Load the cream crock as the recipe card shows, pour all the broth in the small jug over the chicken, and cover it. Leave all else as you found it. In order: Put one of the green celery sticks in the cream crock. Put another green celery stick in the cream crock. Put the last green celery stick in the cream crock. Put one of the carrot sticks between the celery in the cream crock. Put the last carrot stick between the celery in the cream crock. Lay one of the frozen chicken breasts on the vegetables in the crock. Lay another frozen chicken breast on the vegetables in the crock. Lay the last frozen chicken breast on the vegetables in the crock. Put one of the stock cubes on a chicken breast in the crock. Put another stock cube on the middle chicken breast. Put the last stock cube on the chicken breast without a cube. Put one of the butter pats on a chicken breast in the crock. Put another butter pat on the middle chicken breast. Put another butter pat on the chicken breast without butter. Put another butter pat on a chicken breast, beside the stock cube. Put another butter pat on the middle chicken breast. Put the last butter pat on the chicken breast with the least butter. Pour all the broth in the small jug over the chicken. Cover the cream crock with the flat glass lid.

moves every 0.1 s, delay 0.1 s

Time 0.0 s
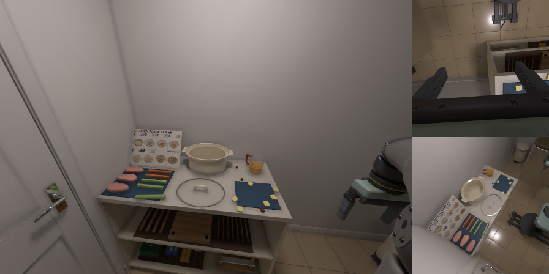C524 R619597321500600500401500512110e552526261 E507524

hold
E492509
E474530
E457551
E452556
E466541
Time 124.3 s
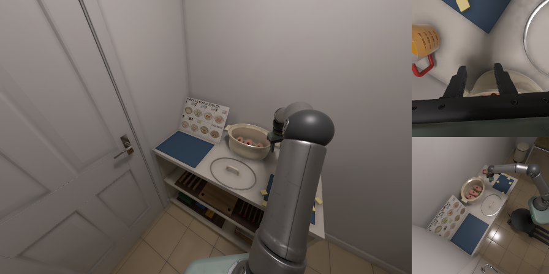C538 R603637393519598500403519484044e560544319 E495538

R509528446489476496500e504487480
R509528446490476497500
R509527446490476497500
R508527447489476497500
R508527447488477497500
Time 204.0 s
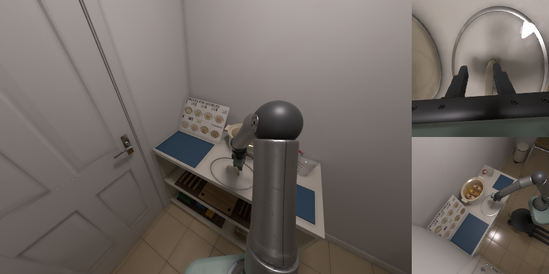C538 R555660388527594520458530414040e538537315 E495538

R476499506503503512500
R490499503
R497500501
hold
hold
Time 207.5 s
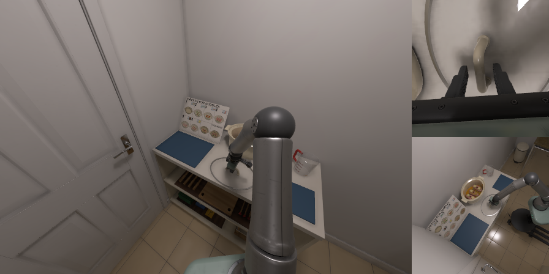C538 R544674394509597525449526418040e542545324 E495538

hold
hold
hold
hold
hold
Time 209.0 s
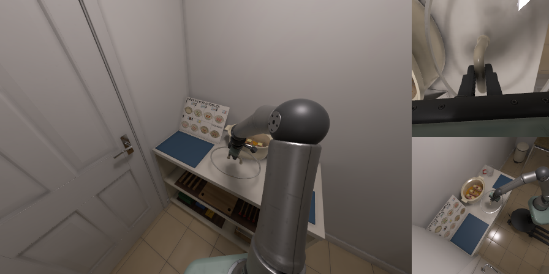C538 R544647394509597524449525418014e545534309 E495538

R515457522
R525474536
R530490545
R532498547
R532501547
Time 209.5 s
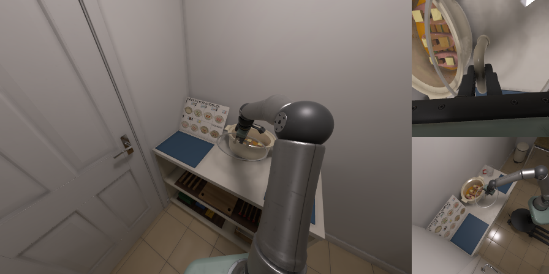C538 R555628411509597524449525418014e549536311 E495538

R532501547
R532501547
R532502547
R530501543
R526500538
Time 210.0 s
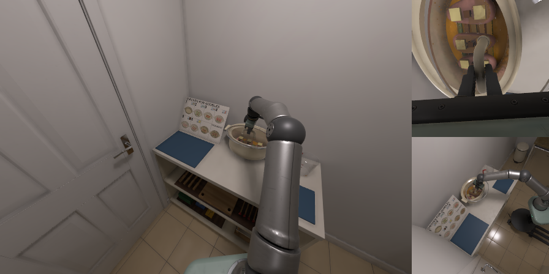C538 R573630436509597523449524418014e558557331 E495538

R518498529
R512498519
R506497509
hold
hold
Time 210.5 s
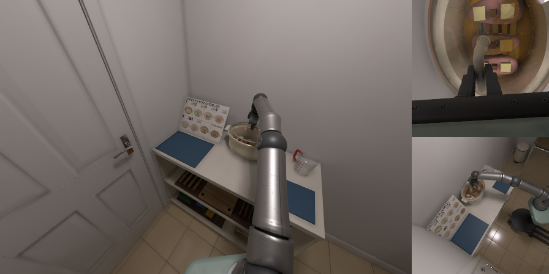C538 R581631447509597524449525418014e559579344 E495538

hold
R500497500500499500500
hold
hold
hold
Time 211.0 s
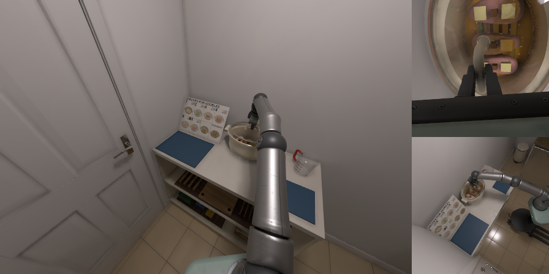C538 R581631448509597524449525418014e559579345 E495538

hold
hold
hold
hold
hold
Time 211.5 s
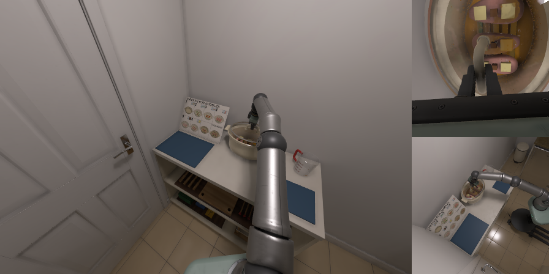C538 R581631448509597524449525418014e559579345 E495538

hold
hold
hold
hold
hold
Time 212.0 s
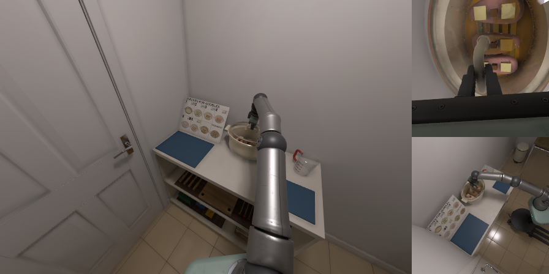C538 R581631448509597524449525418014e559579345 E495538

hold
hold
hold
hold
hold
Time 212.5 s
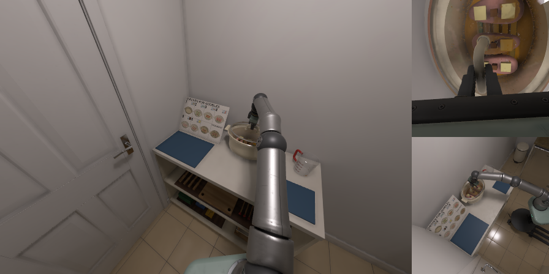C538 R581631448509597524449525418014e559579345 E495538

hold
hold
hold
hold
hold
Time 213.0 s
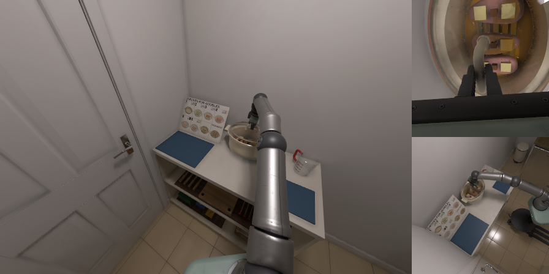C538 R581631448509597524449525418014e559579345 E495538

hold
hold
hold
hold
hold
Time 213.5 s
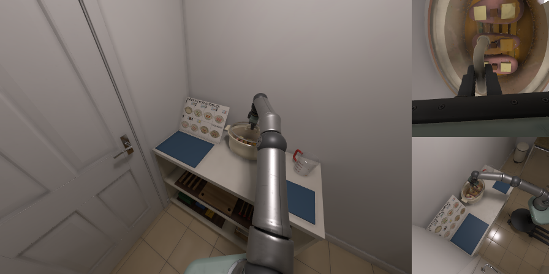C538 R581631448509597524449525418014e559579345 E495538

hold
hold
hold
hold
hold
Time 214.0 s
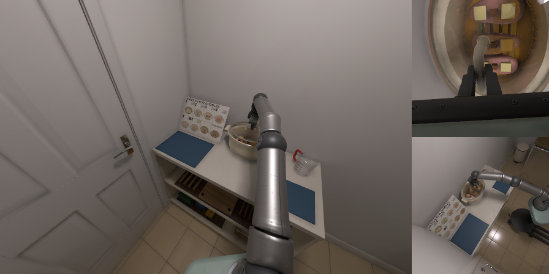C538 R581631448509597524449525418014e559579345 E495538

hold
hold
hold
hold
hold
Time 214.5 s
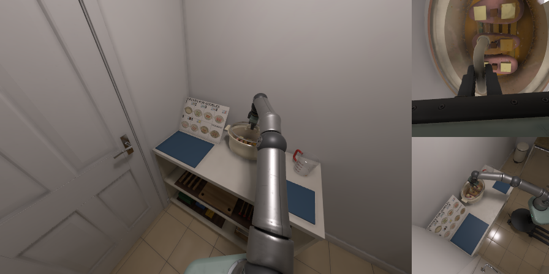C538 R581631448509597524449525418014e559579345 E495538

hold
hold
hold
hold
hold
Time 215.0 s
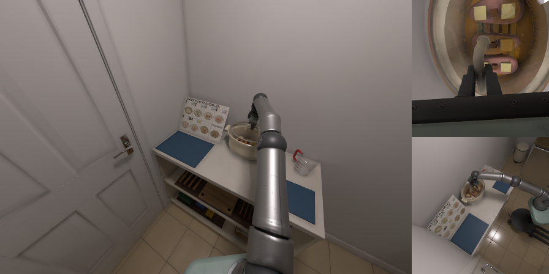C538 R581631448509597524449525418014e559579345 E495538

hold
hold
hold
hold
hold
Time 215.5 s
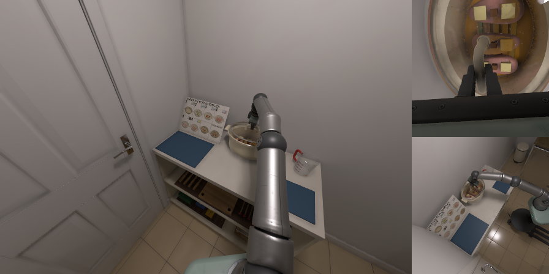C538 R581631448509597524449525418014e559579345 E495538

hold
hold
hold
hold
hold
